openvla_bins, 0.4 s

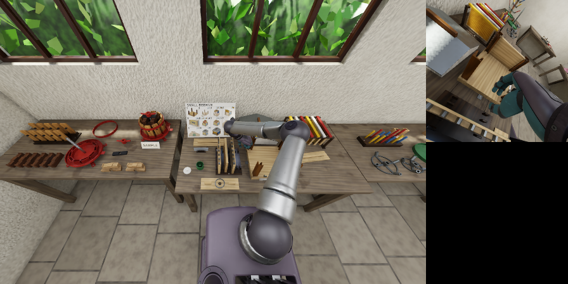R 212 29 982, 0 62 79, 100 -1 1, 25, tips 15 27 125, 24 67 126, 7 67 126, -10 40 66, -22 39 59. Base. Head 0 52. Camera 1760, 0 -61 -79

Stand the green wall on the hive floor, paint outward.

94 133 137 130 130 129 67 128 128 128 128 128 128 128 128 128 128 128 128 128 128 128 128 128 128 128 128
